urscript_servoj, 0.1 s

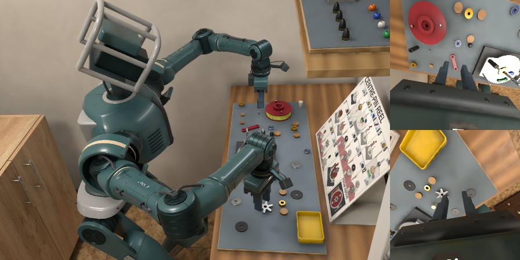R joints 108 43 -105 106 -78 84 -89, 445 -177 104, 0 0 -100, -51 -86 0, 33. L joints 97 60 -85 105 97 -99 45, 441 286 134, 0 -1 -100, -1 -100 1, 30. Torso joints 292. Base. Camera 452 -965 976, -17 78 -60, 99 13 -11
servoj([1.8873, 0.7533, -1.8297, 1.8450, -1.3628, 1.4695, -1.5595]) # right
rq_move(179) # right
servoj([1.6891, 1.0417, -1.4823, 1.8315, 1.6882, -1.7343, 0.7892]) # left
rq_move(186) # left
set_torso([0.292])
set_base([0.000, 0.000, 0.0000])

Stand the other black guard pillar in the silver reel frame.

servoj([1.8890, 0.7528, -1.8289, 1.8444, -1.3612, 1.4718, -1.5596]) # right
servoj([1.6707, 1.1539, -1.5034, 1.8035, 1.6543, -1.7151, 0.6443]) # left
set_torso([0.291])
